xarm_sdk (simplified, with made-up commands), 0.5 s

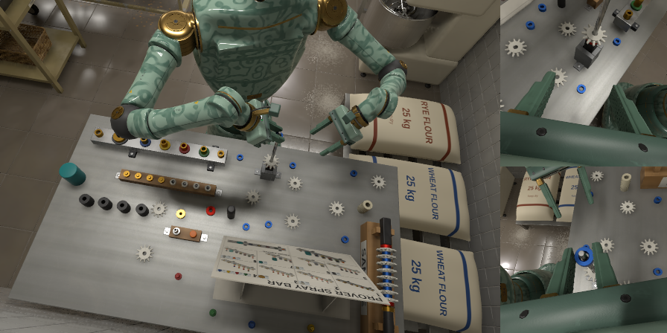R 463 -35 283, 9 70 -71, 99 -14 0, 23. L 467 114 184, 4 -71 -70, -100 -5 -1, 70. Base. Camera 850 -275 1029, -38 17 -91, 27 96 6
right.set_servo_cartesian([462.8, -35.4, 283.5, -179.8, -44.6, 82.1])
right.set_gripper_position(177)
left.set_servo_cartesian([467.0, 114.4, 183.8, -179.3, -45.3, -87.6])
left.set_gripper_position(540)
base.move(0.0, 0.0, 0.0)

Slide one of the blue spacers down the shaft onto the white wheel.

right.set_servo_cartesian([461.2, -35.9, 163.0, -179.7, -44.7, 82.2])
right.set_gripper_position(0)
left.set_servo_cartesian([515.7, 58.4, 92.1, -179.0, -45.2, -97.1])
